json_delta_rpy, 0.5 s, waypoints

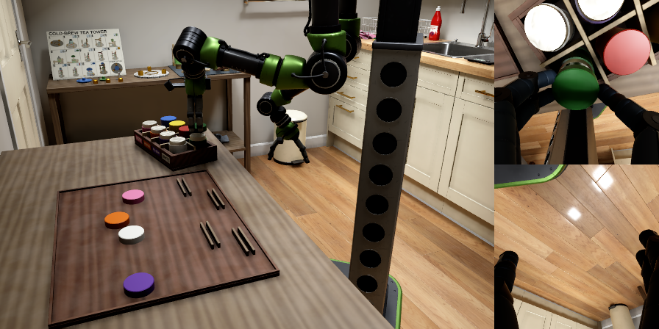R 246 -268 661, -2 -16 -99, 100 -1 -2, 126, tips 0 -75 146, 12 74 147, -12 74 147. L 393 210 925, -2 4 -100, 35 -93 -4, 41, tips 0 29 144, 12 -29 146, -12 -30 146. Base. Camera -155 1281 1308, 32 -86 -39, -94 -35 0

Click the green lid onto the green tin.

{"right": {"position": {"x": 0.0, "y": 0.1, "z": 0.0}, "index": {"index_x": 0.0, "index_y": -0.1, "index_z": 0.0}, "middle": {"middle_x": 0.0, "middle_y": -0.1, "middle_z": 0.0}}, "left": {"position": {"x": 0.5, "y": 1.1, "z": -15.1}, "grip": 0.21, "thumb": {"thumb_x": 0.0, "thumb_y": -22.1, "thumb_z": -7.0}, "index": {"index_x": 0.0, "index_y": 20.9, "index_z": -6.0}, "middle": {"middle_x": 0.0, "middle_y": 19.8, "middle_z": -5.7}}}
